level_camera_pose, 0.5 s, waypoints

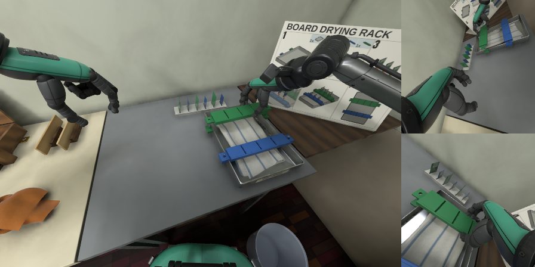R 167 292 358, -6 100 -1, -37 -1 93, 44, tips 14 22 124, 23 81 126, 6 80 125, -10 42 56, -22 42 51. L -229 193 226, 0 100 -1, -68 -1 -74, 48, tips 15 -16 124, 24 -78 126, 7 -78 125, -10 -40 66, -21 -39 59. Base. Head 1 32. Camera 371, -1 76 65, 100 1 0
R542573339494600499463499593044t500500500i500500500m500500500r500500500l500500500 L443548306500600499432499426048t500500500i500500500m500500500r500500500l500500500 B500500500 E500500

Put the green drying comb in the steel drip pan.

R543576337494600498463500593029t506541483i498477496m500477493
